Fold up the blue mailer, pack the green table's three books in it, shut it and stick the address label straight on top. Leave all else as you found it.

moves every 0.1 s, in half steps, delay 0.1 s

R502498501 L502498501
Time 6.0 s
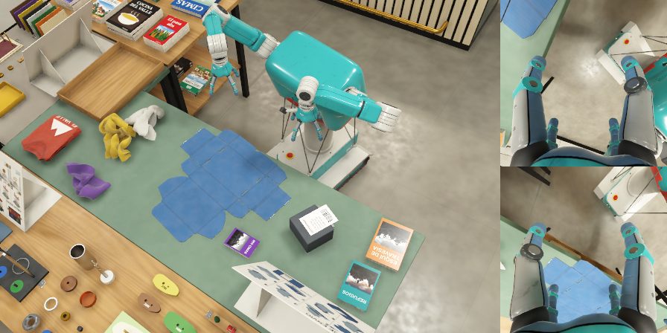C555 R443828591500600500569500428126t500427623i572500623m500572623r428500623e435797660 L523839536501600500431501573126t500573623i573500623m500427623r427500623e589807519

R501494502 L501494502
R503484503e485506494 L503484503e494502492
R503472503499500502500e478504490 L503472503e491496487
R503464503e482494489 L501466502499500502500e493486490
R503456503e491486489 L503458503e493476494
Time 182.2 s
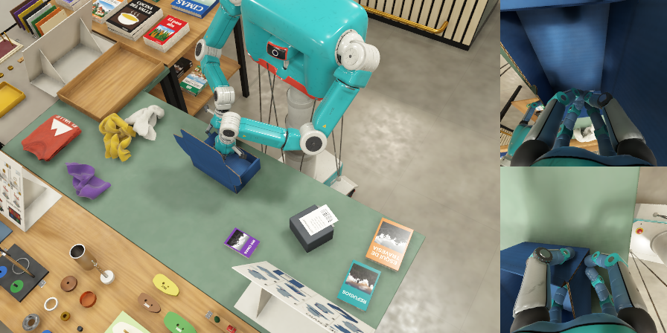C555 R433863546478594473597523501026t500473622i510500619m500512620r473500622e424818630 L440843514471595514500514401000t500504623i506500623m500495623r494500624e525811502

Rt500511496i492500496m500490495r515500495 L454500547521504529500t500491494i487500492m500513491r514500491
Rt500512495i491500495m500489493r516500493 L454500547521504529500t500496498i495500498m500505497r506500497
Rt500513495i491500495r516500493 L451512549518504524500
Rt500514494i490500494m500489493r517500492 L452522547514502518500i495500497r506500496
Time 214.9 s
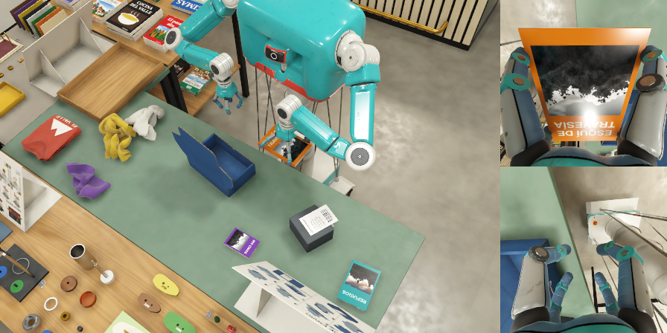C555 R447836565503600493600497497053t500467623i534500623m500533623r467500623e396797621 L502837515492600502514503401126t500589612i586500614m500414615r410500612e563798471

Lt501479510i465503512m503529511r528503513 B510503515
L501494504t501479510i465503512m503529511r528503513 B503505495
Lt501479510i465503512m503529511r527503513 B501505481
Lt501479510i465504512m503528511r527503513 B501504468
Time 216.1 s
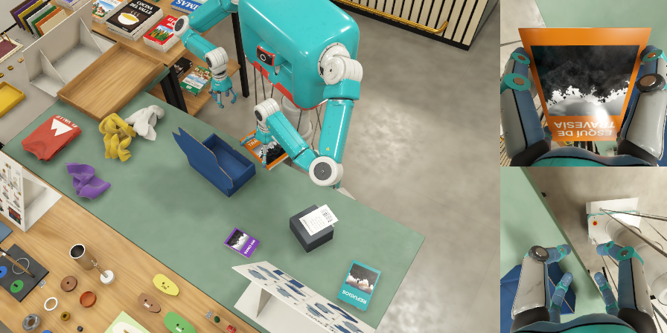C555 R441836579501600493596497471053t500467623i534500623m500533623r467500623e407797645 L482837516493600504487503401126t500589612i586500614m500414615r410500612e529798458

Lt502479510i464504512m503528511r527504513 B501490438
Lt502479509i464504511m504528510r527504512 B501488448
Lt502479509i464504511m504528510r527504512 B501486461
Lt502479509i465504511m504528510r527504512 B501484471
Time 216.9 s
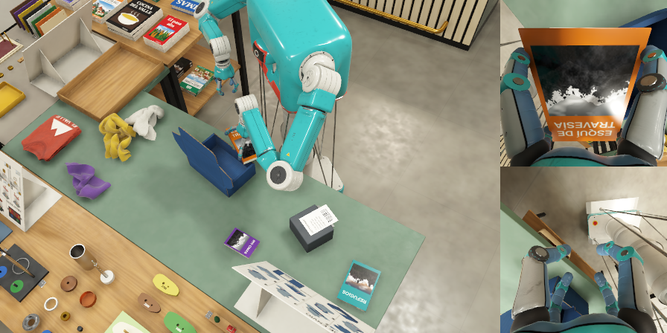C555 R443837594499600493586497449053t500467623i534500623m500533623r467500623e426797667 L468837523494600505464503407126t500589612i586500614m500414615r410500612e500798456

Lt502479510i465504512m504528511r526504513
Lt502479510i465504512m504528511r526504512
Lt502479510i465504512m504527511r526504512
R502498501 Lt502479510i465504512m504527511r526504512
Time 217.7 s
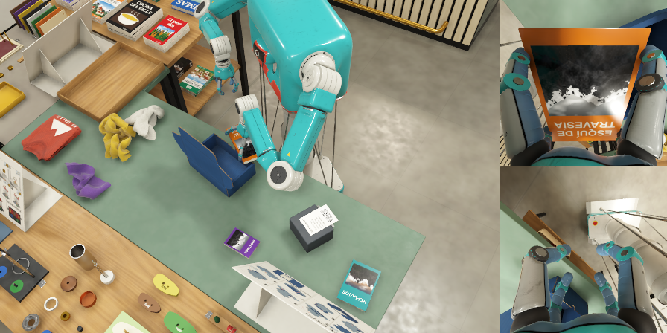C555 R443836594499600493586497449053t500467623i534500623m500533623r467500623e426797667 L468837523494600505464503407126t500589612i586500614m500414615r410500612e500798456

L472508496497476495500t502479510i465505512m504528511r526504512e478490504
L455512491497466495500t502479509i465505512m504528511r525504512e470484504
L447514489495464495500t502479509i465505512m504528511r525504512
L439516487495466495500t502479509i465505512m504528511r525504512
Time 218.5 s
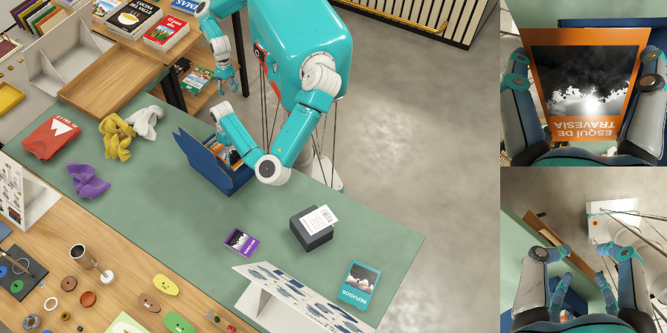C555 R443836594499600493586497449053t500467623i534500623m500533623r467500623e426797667 L446844518500600500500500400126t500589612i586500614m500414615r410500612e490796461

L470540488t502479510i465505512m504527511r525505512
L491548493t502479510i465505512m504527511r525505512
L499550496t502479510i465505512m504527511r525505512
L501552498t502479510i465505512m504527511r525505512
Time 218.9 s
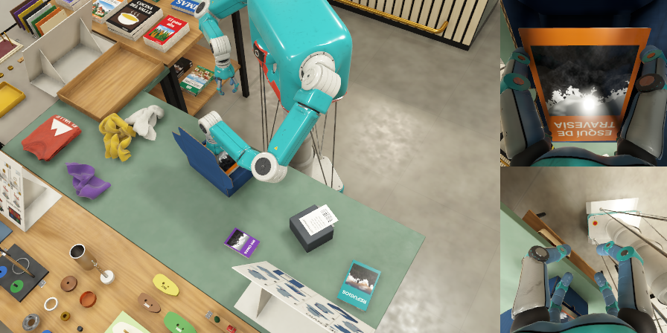C555 R443836594499600493586497449053t500467623i534500623m500533623r467500623e426797667 L437854515500600500501500400126t500589612i586500614m500414615r410500612e488798464

L502552501t502479510i465505512m504527511r525505512
L504544501t502479509i465505511m504527510r524505511
L502534501t502479509i465505511m504527510r524505511
L502520501t502483508i471505511m504522510r519505510
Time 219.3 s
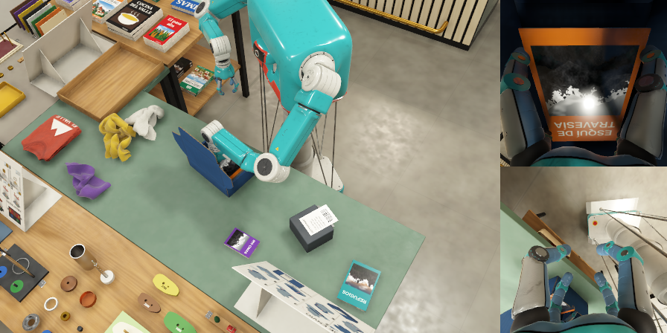C555 R443836594499600493586497449053t500467623i534500623m500533623r467500623e426797667 L437866515500600500501500400126t500589612i586500614m500414615r410500612e490802466

Lt502486507i476503510m503517508r515503508
L502498501t501493504i489502506m502508504r507502504
Lt500499500i500500501m500501500r500500501
Lt500501499i501500499m500499499r499500499
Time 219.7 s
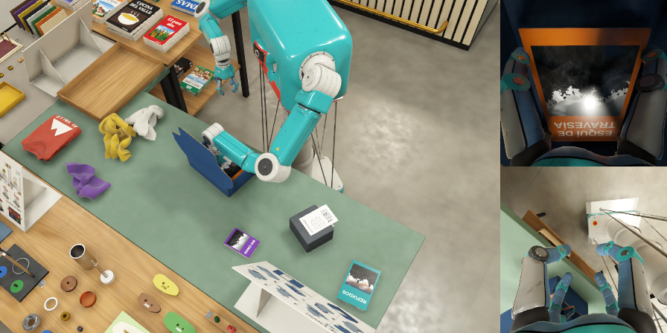C555 R443836594499600493586497449053t500467623i534500623m500533623r467500623e426797667 L437869515500600500501500400126t500589612i587500614m500414614r409500611e490803467

Lt500502499i502500499m500498499r498500499
Lt500502499
hold
Li499500500
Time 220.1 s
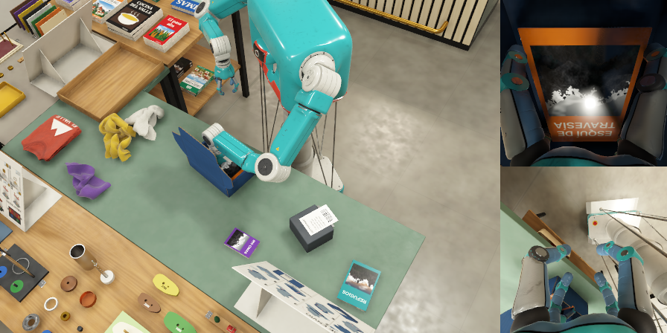C555 R443836594499600493586497449053t500467623i534500623m500533623r467500623e426797667 L437869515500600500500500400126t500592610i590500612m500411612r407500610e490803467

Lr499500499
hold
Lt500499500
Lm500501500
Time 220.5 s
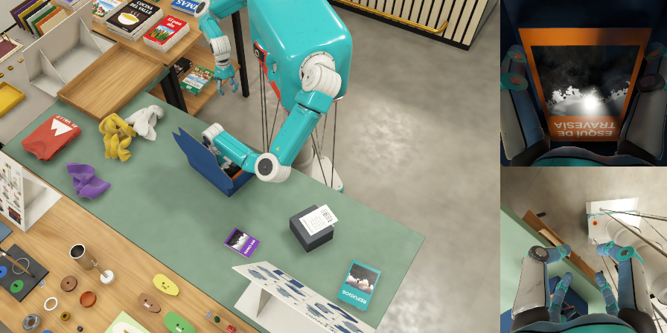C555 R443836594499600493586497449053t500467623i534500623m500533623r467500623e426797667 L437869515500600500500500400126t500592610i589500612m500410612r407500610e490803467

L500486500r498500499
L500466500t500501499
L500458500t500497503i492500505m500508505r506500504
L500462500t500491506i484500509m500516509r515500509
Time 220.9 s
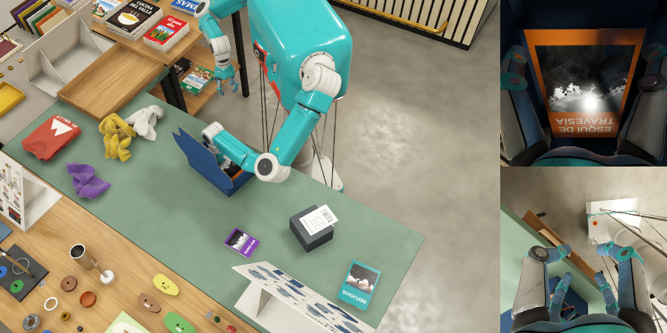C555 R443836594499600493586497449053t500467623i534500623m500533623r467500623e426797667 L437865515500600500500500400126t500592610i589500612m500412613r406500610e490802466

L502462501t500485509i475500511m500525511r523500512
L502458501t500479510i466500510m500534510r533500512
L502438501t500502499i510500495m500490494r496500497
L504410501m500480491
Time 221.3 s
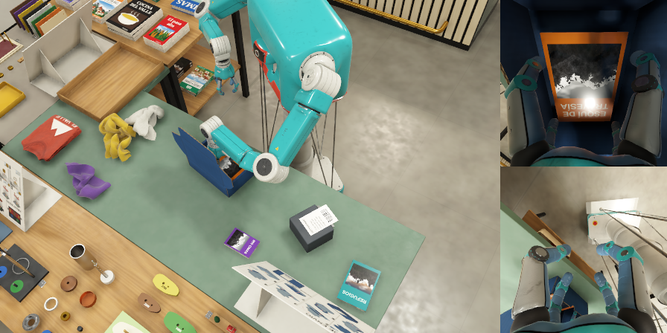C555 R443836594499600493586497449053t500467623i534500623m500533623r467500623e426797667 L437857515500600500500500400126t500578618i567500623m500433623r426500621e489799464

L529420494t500512495m500475490
L569456484t500502500i508500496m500491496r493500497
L597482471500494500500t500501500i504500498m500496498r497500498
L603492460500488500500t500498501i500500501m500500501r500500501
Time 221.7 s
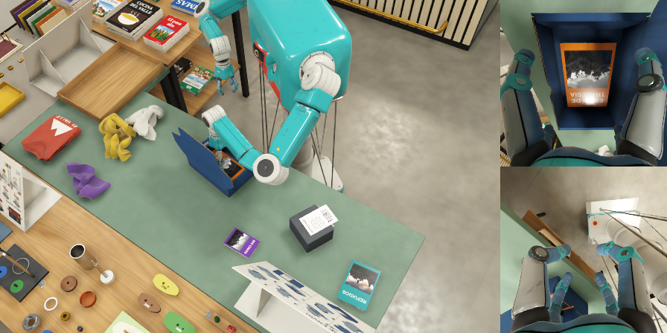C555 R443836594499600492586497449053t500467623i534500623m500533623r467500623e426797667 L444843513500600500500500400126t500586615i585500616m500415615r415500615e491794458

L596494448501482498500t500503498i504500498m500496498r497500498
L584496436501474498500t500501500i499500500m500500501r499500500
L579496426500468500500t500504497i504500497m500496497r496500497
L577496424500464500500t500500499i500500499m500501500r500500499
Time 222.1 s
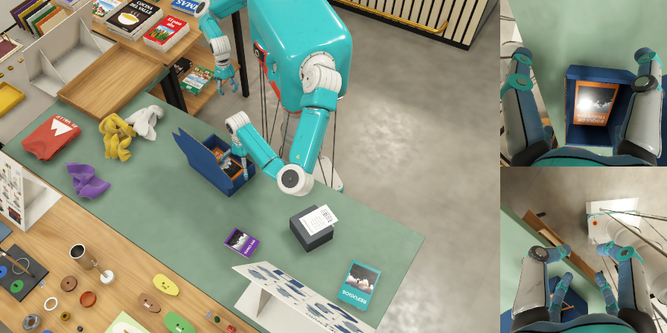C555 R443836594499600492586497449053t500467623i534500623m500533623r467500623e426797667 L465841502500600500515500401126t500587615i587500615m500413615r413500615e511792446

L574498421500464500500t500503497i504500497m500497497r497500497
L573500419498464499500
L571500418499464498500r497500498
L571500418500464500500
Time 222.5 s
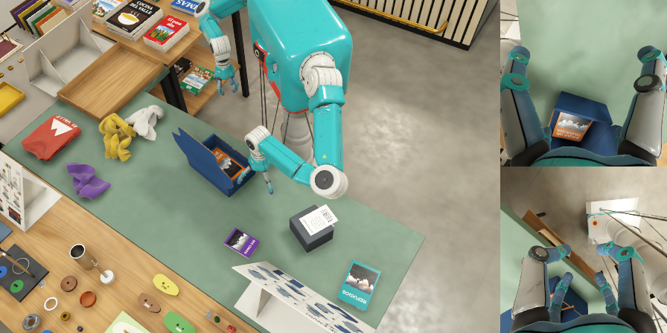C555 R443836594499600493586497449053t500467623i534500623m500533623r467500623e426797667 L481841485500600500541500409126t500589612i589500613m500411613r411500613e535780437

L569500416500464500500
L569500416500464500500
L565502414500464500500
L567502415500464500500
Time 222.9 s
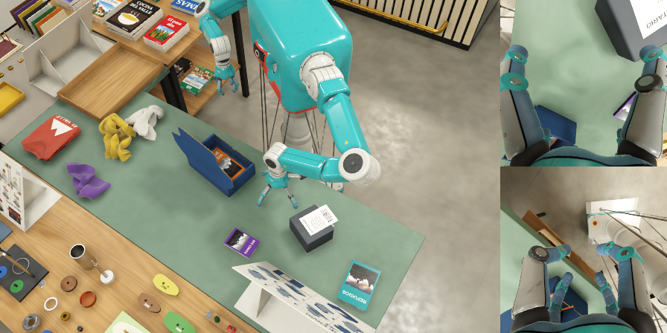C555 R443836594499600493586497449053t500467623i534500623m500533623r467500623e426797667 L496842467500600500564500423126t500590612i590500612m500410612r410500612e553757435

L567502417499464502500
L567502415499464502500
L565502414500464500500
L567502415500464500500
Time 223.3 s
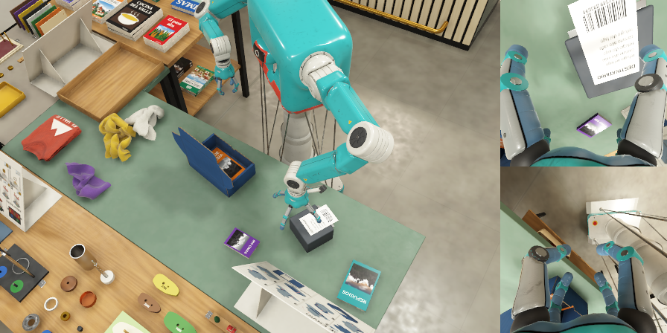C555 R443836594499600493586497449053t500467623i534500623m500533623r467500623e426797667 L511843449500600500583500444126t500590612i590500612m500410612r410500612e555733438

L567502417500466500500
L567500415500464500500
L567500415500464500500
L570502414500464500500
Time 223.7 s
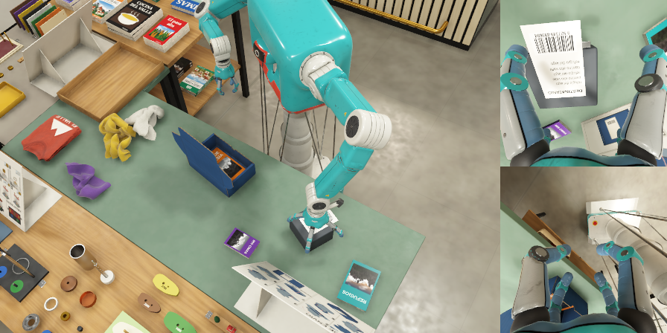C555 R443836594499600493586497449053t500467623i534500623m500533623r467500623e426797667 L525844430500600500595500469126t500590612i590500612m500410612r410500612e553725441

L569502416500464500500
L567502417500464500500
L566502419500464500500
L568502419500464500500
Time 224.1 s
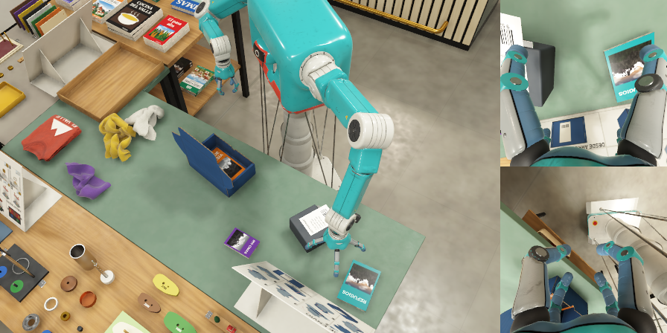C555 R443836594499600492586497449053t500467623i534500623m500533623r467500623e426797667 L540845411500600500600500496126t500590612i590500612m500410612r410500612e555727440

L566502419500464500500
L567502417498462499500
L550500439498472499500
L524498473
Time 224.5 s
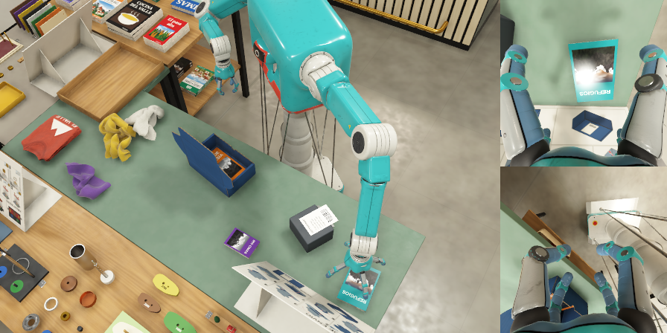C555 R443836594499600492586497449053t500467623i534500623m500533623r467500623e426797667 L555846393500600500597500524126t500590612i590500612m500410612r410500612e559737438

hold
hold
hold
L502506501
